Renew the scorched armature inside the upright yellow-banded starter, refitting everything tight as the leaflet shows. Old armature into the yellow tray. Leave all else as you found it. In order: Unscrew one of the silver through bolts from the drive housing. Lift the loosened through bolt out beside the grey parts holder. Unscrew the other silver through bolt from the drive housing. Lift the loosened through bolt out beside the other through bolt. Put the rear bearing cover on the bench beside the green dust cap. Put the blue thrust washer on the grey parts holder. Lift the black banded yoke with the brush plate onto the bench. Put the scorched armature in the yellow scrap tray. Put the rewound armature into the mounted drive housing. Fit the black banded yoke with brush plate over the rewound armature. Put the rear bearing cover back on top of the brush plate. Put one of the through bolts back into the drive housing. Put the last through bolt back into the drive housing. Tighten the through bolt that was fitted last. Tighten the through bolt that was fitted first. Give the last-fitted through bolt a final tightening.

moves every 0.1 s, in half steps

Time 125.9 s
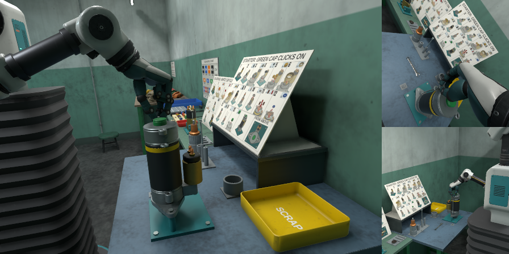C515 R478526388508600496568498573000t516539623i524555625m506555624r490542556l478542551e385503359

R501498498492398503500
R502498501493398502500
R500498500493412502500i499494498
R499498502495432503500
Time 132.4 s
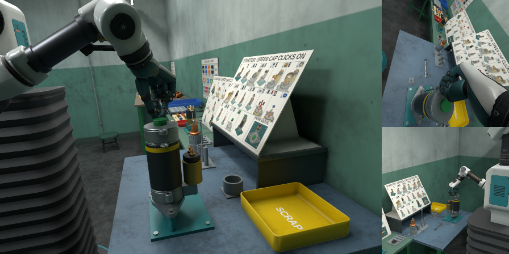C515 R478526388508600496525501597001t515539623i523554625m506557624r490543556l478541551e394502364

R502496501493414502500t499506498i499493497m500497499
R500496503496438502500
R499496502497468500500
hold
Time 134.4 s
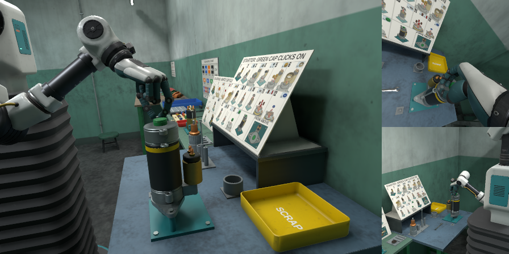C515 R478525388509600498592491463011t514534623i525560625m506560624r490542557l478541553e385523384

R499500504506602500500
R499500504506602500500t501498501l500500503
R499500507508600499500i500501500m500501500r500500503l500500503
R498498506508592499500l500500502
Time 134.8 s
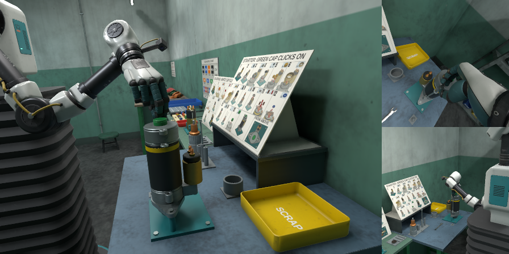C515 R479525388510600497544493411015t515532624i524562625m506562625r490541563l478539557e395524409

R499498504506582500500r500500502l500500502
R499500504504560501500r500500502
R499504504502538501500
R496502502502520501500l501500501
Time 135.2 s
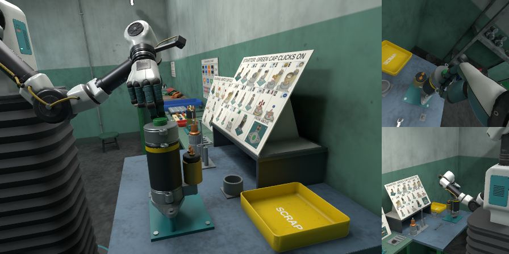C515 R479526388509600496507496400015t515532624i524562625m506562625r490541565l478540559e403519416

hold
hold
Rm500501501
Rt500504500i500498501m500498501
Rt500505500i500496501m500496501
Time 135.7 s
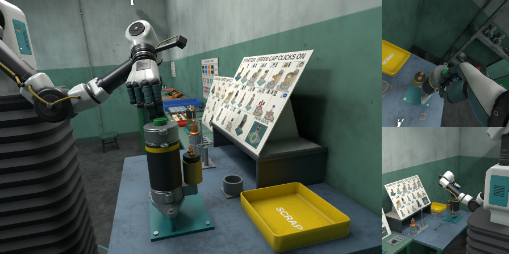C515 R478526388508600497505496400014t515533625i524562625m506561625r490541566l479540559e404519416

Rt500505500i500495500m500498500
Rt500500499i500493500m500501500
Rt500500499i500493499
Ri500493500
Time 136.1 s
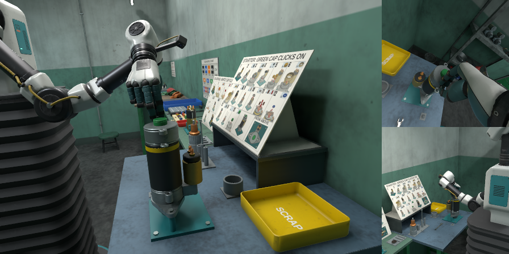C515 R478526388508600497505496400008t515534624i524555626m506561626r490541566l479540559e404519416

Rt500505499i499498499m500497499
Rt501509498i499498498m500495498r500500498l500500498
R499498502500498500500t501513497i498497497m500494498r500500497
R497498503497478500500t501510497i499497497l500500497
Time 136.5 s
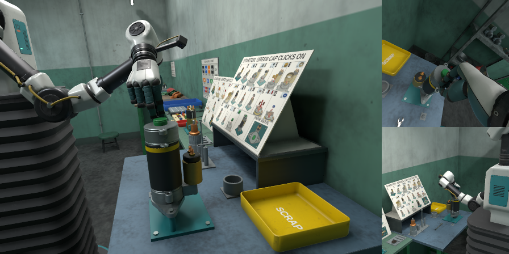C515 R479526388508600497506496400003t515537624i523553625m506556624r490541564l479540558e404519416

R497498500496452502500r500500497
R496498499495424503500t501509497i499496498r500500497l501500498
R496498499493404502500l501501498
R496496499490396502500m500498499r500500497l500501498
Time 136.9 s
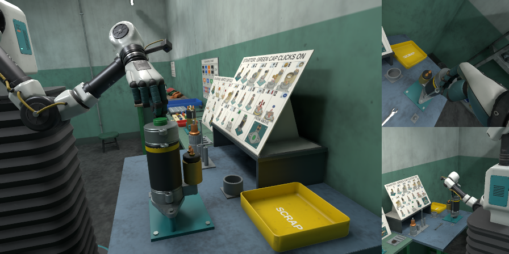C515 R479526388508600497553493415002t516537624i523553625m506556624r491541561l479540555e395524409

R497496497490394502500
R497498497492396503500r499501497l500500498
R498496499492398503500
R498496499492398503500t499509497l500501498
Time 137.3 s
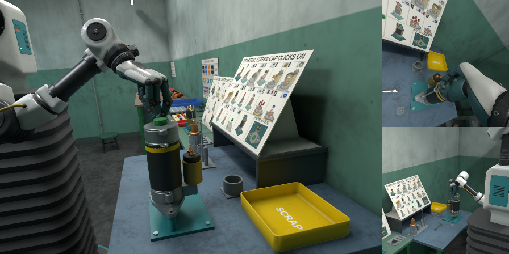C515 R478526388508600496597492475002t516537624i523554625m506556624r490541557l479541553e385523384

R498498499493398502500
R498498499493400502500r500501499
R498498499495404503500
R500496500493404505500
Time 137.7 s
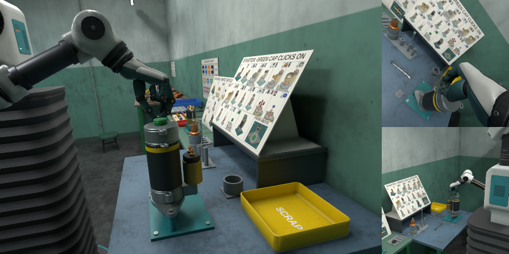C515 R478526388508600496589495546002t516539623i524554625m506556624r490542556l478542552e381507360

R501496498493404505500
R501498498493402502500t499507498i499494498m500496498r500501499l500500499
R501498498493398502500
R500496500492400503500
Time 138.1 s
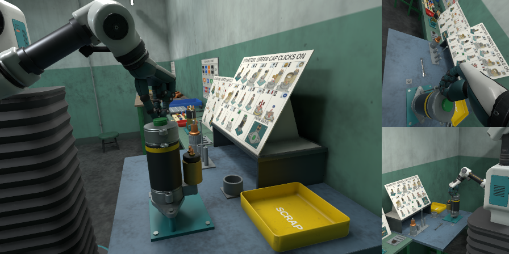C515 R478526388508600496537500593001t515539623i524554625m506556624r490543556l478542551e393502363

R502496501493412505500
R499496502495432503500
R499496502497464503500
R499496502499488502500
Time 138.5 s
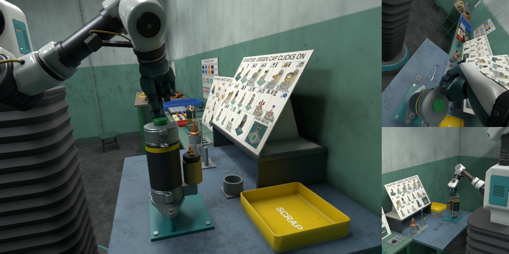C515 R479526388508600497490504599001t515539624i524554625m506556624r490543555l478542551e406500375

hold
Rt501508497
Rt501505498i499497499m500497499
R499494502t500501500i500499500m500499500
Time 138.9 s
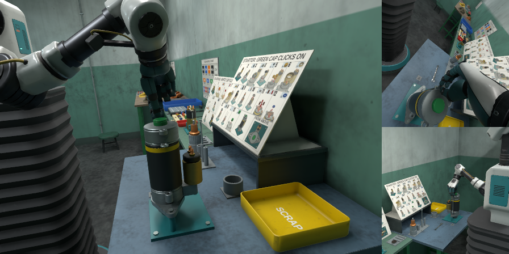C515 R479526388508600497489504599001t515538624i524554625m507556624r490543555l478542551e407500375

R497492500501510498500t500498500i500502500m500502500
R497492500503534497500t500497500i500504500m500504500
R496494502504560498500t500496500i500504500m500504500
R496496502505582497500m500502500
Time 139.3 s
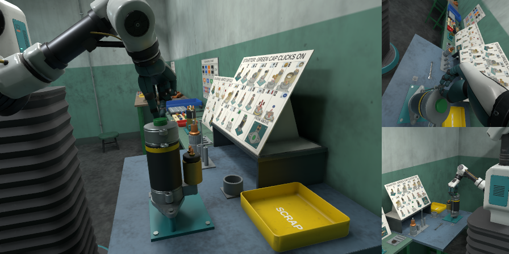C515 R479525388508600496520502598010t515535624i524558625m507560624r490543555l478542551e400501369

R496496502507596495500
R497496503510598495500m500499500
R498496506510594495500i499500499
R498498506508594497500
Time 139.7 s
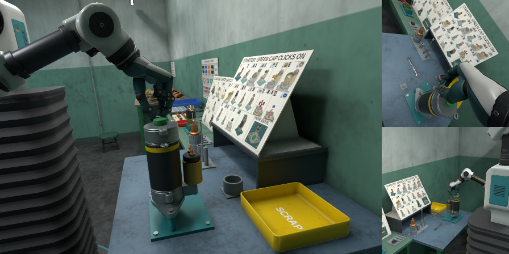C515 R478525388508600496578496562011t515534624i524559625m507559624r490543555l478542551e384503358

R499498504508596497500
R502498504507598495500
R500498503507600495500
R500498503508600497500t500499500i501502501m500501500r500499502l500499501
